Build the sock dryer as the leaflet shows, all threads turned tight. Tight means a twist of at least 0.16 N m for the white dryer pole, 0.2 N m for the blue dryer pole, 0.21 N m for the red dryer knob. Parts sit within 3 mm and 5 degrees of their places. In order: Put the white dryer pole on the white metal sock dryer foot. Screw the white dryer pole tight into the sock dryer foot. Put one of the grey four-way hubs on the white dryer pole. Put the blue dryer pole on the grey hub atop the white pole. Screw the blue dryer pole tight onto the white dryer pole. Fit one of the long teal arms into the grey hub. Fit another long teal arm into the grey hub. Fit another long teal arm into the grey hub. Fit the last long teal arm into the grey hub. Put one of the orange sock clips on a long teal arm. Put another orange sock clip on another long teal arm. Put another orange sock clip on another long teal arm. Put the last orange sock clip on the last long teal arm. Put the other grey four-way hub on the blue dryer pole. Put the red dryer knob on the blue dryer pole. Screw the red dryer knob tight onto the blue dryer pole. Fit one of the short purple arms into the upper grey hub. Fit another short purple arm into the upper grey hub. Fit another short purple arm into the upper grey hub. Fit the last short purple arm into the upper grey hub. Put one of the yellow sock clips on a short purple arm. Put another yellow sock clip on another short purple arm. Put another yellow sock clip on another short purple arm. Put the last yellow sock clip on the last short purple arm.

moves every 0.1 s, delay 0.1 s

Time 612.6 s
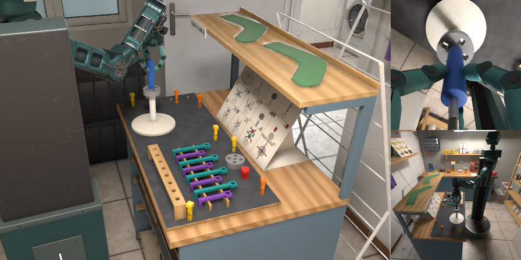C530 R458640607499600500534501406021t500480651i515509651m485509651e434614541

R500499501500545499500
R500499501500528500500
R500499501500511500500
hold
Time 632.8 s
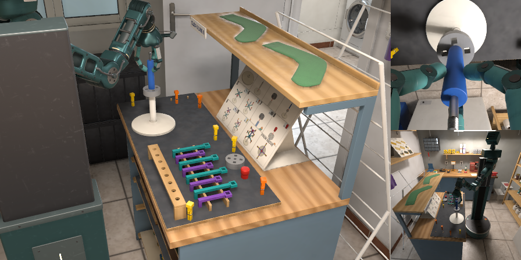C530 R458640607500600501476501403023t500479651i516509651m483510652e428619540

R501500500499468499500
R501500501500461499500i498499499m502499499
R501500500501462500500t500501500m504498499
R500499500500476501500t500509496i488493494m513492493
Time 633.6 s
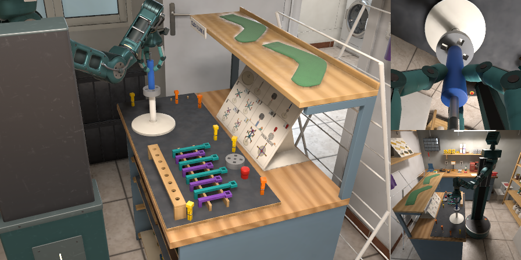C530 R458640607500600500535500406019t500480651i515508650m485508651e433614541

R500499500500503500500t500512494i485491491m517490490
R500499500500517500500t500511495i485491492m516491491
R500499501500532500500
R500499500500540500500t500514494i483490490m519489489
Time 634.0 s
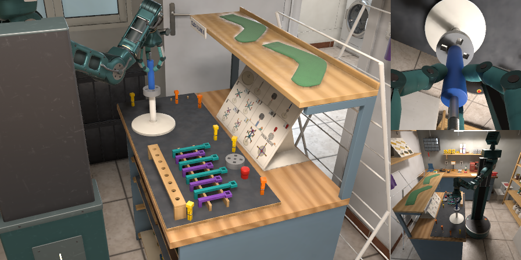C530 R458640607500600500519500402019t500480651i515508650m485509651e432616541

R500499501500539500500t500516492i481489488m521488486
R500499501501525500500t500518490i479488486m523486484
R501499501501510499500
R501499501t500518491
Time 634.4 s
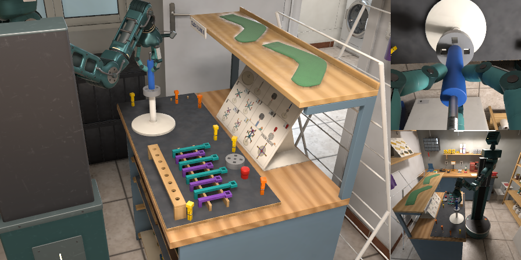C530 R458640607500600501476501403018t500480651i514508650m486508651e428619541

hold
R500500500500500500500
hold
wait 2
R500500500500500500500
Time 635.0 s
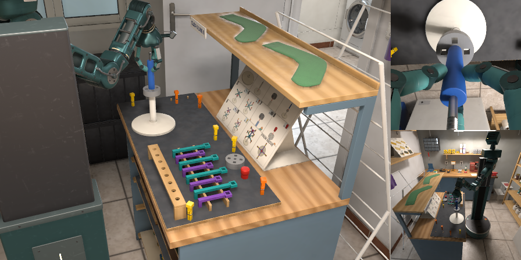C530 R458640607500600501476501403018t500480651i514508650m486508651e427619540

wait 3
Rt500517491i480488487m521487486
Rt500509496i490494495m511493494
Rt500499500i500500501m500500501
Ri501500500m499500500
Rt500499500i501501500m499501500
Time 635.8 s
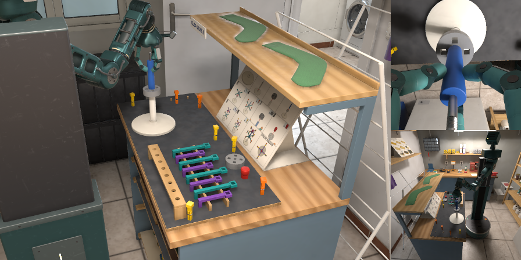C530 R458640606500600501477501403021t500478651i515509651m485509652e428619540

Rt500499500i502501499m499501499
Rt500498499i502501499m498501499
hold
Rt500499500
Ri503502501m496502501
Rt500499501i504502502
Ri504502502m496502501
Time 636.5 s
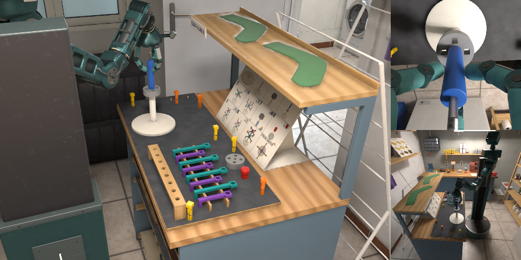C530 R458640607500600501476501403029t500476651i519511651m481511651e427619540

Rt500498501i503502501
hold
R500494500
R501485501500498500500
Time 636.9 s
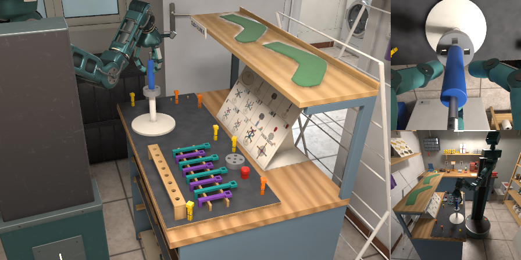C530 R458640607500600501476501403034t500474652i522513652m478513652e427619540

R501478501500496500500
R500477500499496500500
R500478500500496500500
R500478500500495500500
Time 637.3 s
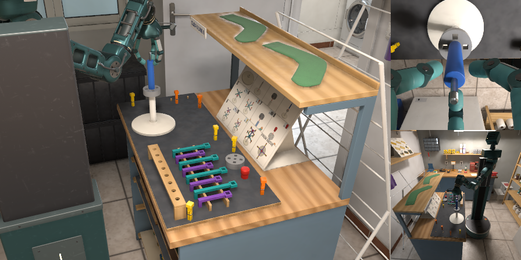C530 R458631607500600500482500402035t500474652i522513652m478513652e430614544

R501475499500496500500
R502470498
R509473490500497500500t500502499i497499499m503499499
R520482477500494500500t500505498i493496497m507496497
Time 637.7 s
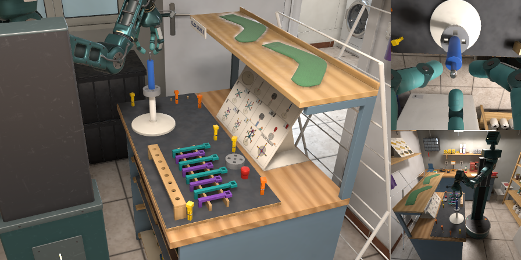C530 R459619605500600501487501401034t500474652i522513652m478513652e433607546

R528496466499491500500t500501500i498499500m502499500
R530511462499491500500t500503500i496498499m504498499
R529521461499491501500t500498501i504502502m496502502
R527525461499491501500t500498501
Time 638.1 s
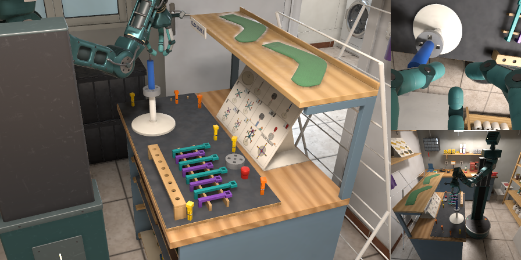C530 R472622590500600500499500400026t500477651i518511651m482510651e442612537

R525527462499492500500
R524528462500493500500t500499501i501501501
R524527461500493500500
R524527461500494500500
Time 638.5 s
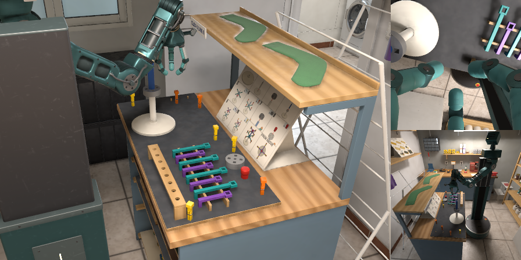C530 R481632576500600500509500400033t500475653i522513653m479512652e446618528

R523528461500495500500
R522528460500495500500t500501500
R520528460499496500500i499500500
R520528460499496500500
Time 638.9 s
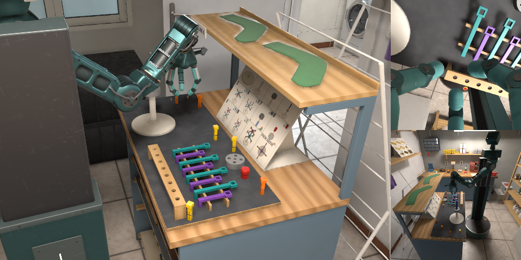C530 R491644559500600500517500402033t500475653i522512653m479512652e449625515

R520528460500497500500
R520528459500497500500m501500500
R519527459500497500500
R518527458
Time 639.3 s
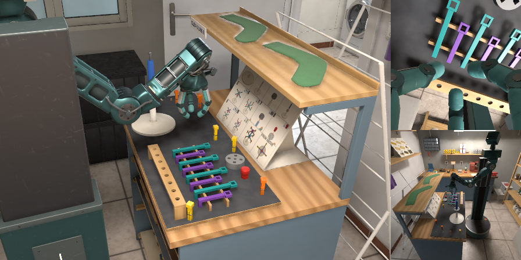C530 R500656542500600500522500402032t500476653i521512653m479512652e450629504

R517527457500498500500
R516526457499498500500t500501500i499500500
R515526457499497500500
R514526456
